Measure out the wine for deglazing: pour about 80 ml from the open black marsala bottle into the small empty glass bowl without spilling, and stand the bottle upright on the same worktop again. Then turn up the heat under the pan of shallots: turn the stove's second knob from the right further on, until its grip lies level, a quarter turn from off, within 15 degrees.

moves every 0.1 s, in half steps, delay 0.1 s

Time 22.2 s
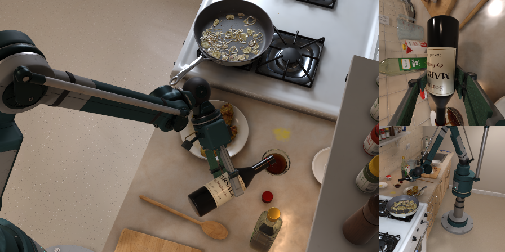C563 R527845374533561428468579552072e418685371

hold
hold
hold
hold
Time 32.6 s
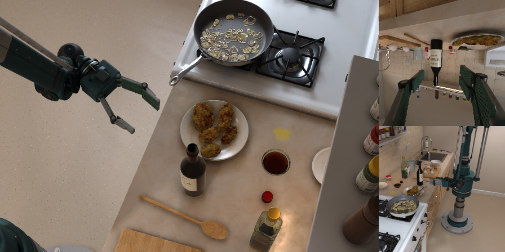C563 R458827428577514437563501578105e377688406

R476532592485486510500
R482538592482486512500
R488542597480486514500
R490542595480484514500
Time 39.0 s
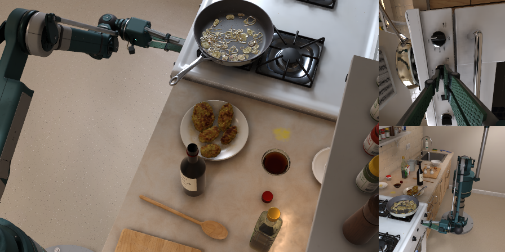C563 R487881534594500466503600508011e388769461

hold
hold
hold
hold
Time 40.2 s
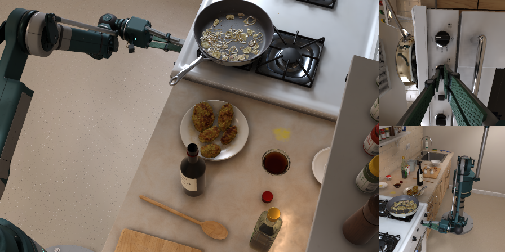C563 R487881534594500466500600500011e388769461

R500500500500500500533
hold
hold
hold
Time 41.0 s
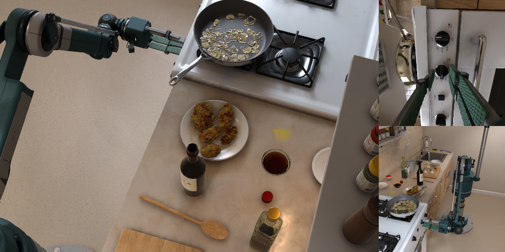C563 R487881534594500466500600500044e388769461

hold
hold
hold
hold
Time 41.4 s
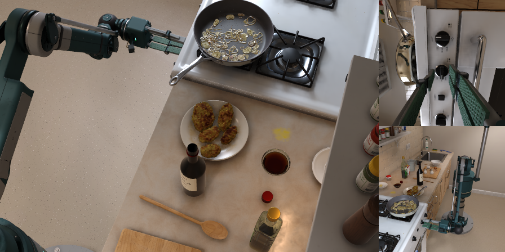C563 R487881534594500466500600500044e388769461

hold
R500502500
hold
R500500500
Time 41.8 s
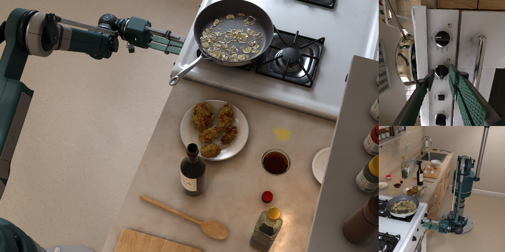C563 R487882534594500466500600500044e388769461

hold
hold
R494498501
R485498506
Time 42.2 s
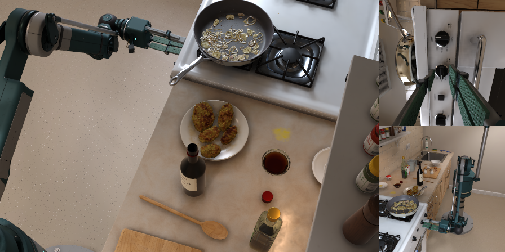C563 R487882534594500466500600500044e388769461

R472498511
R462500513
R447500518
R439500522
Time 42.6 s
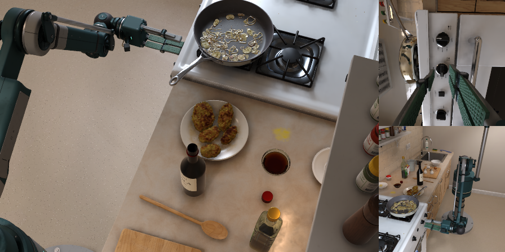C563 R481881536594500466500600500044e385769462

R443500521
R451500518
R466500512
R477500507
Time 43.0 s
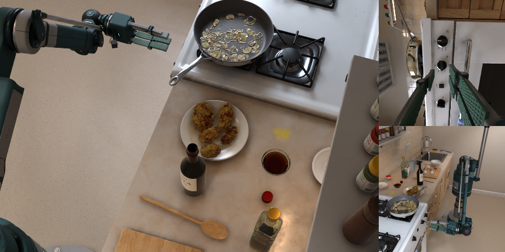C563 R469881541594500466500600500044e377770464

R489500505
hold
hold
hold
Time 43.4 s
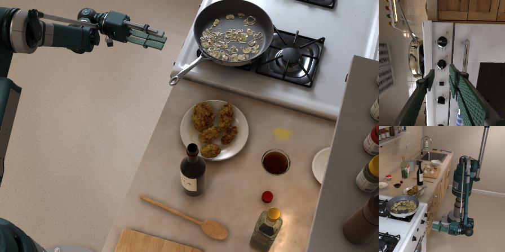C563 R465881542594500466500600500044e375770464

R500500500
hold
hold
hold
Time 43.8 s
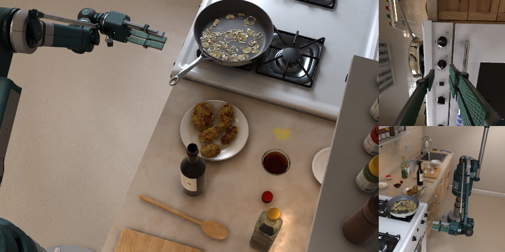C563 R465881542594500466500600500044e375770464

hold
hold
hold
hold
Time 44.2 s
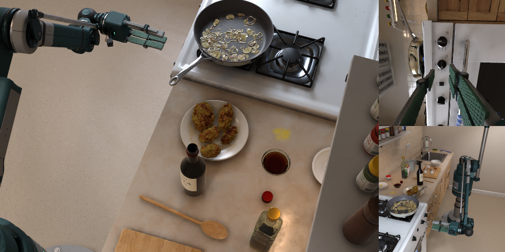C563 R465881542594500466500600500044e375770464

hold
hold
hold
hold
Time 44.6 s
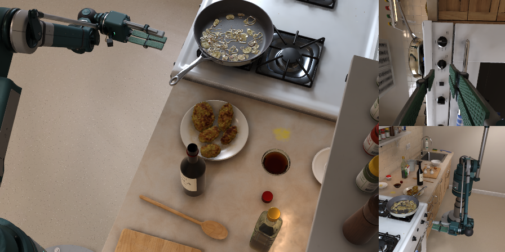C563 R465881542594500466500600500044e375770464

hold
hold
hold
hold
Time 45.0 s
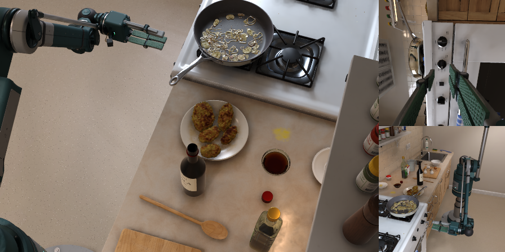C563 R465881542594500466500600500044e375770464

done
